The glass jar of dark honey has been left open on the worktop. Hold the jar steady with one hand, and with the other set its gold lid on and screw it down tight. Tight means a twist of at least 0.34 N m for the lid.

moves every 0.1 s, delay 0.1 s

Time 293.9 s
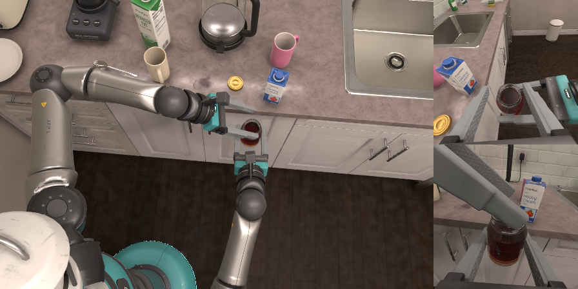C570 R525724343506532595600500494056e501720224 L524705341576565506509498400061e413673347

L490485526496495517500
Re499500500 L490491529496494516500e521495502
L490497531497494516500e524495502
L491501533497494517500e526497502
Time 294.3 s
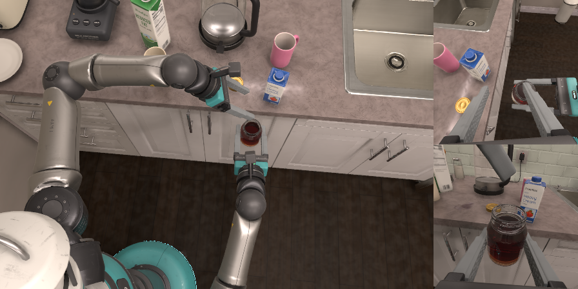C570 R524724343505532595600500494056e500720224 L520700353557582507518496402061e422671348

Re500500500 L491507533496494517500e528497500
L492511532497494517500
L493515531497494517500
L495518529497494516500
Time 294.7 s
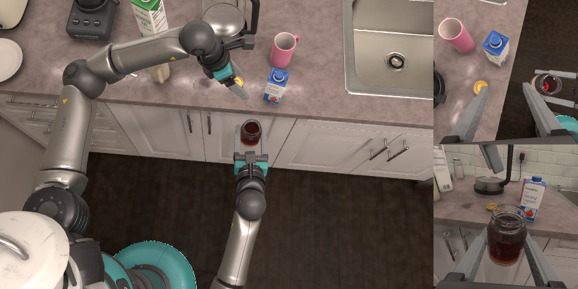C570 R525724343506532595600500494056e500720224 L516705367533594505527496404061e435670348

L495521527497494516500
L496524524497494516500
L497525520498494516500
L498524516498495514500
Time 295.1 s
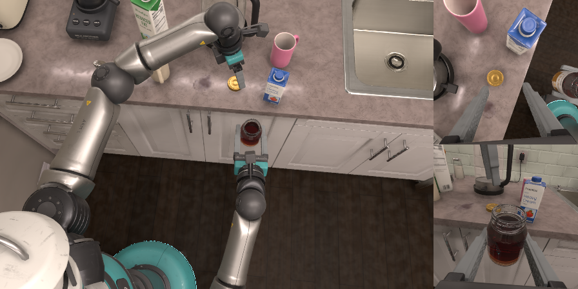C570 R525724343506532595600500494056e500720224 L515713377512599501535497406061e453669343

L498520512499496509500
L499516508500498504500
L499510505
L500504502
